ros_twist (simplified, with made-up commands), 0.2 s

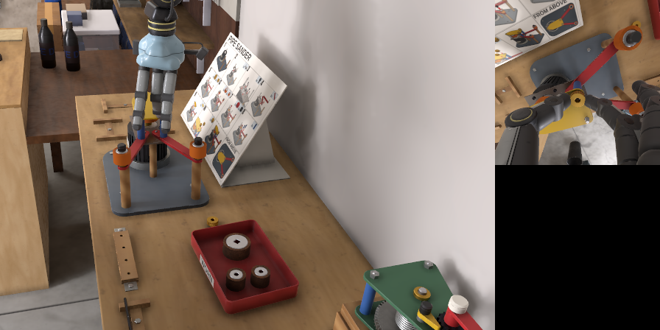R 662 -84 1044, 0 0 -100, -89 -45 0, 19, tips 0 -22 176, 30 95 176, 0 20 178, -30 106 172. Camera -220 -833 1572, 75 43 -51, 53 -84 7

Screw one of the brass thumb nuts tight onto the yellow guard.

twist: {linear: {x: 0.000, y: 0.000, z: 0.000}, angular: {x: -0.01, y: -0.01, z: -1.77}}
gripper: {position: 0.005}
thumb: {thumb_x: 0.000, thumb_y: 0.000, thumb_z: 0.000}
index: {index_x: 0.000, index_y: 0.000, index_z: 0.000}
middle: {middle_x: 0.000, middle_y: 0.000, middle_z: 0.000}
ring: {ring_x: 0.000, ring_y: 0.000, ring_z: 0.000}
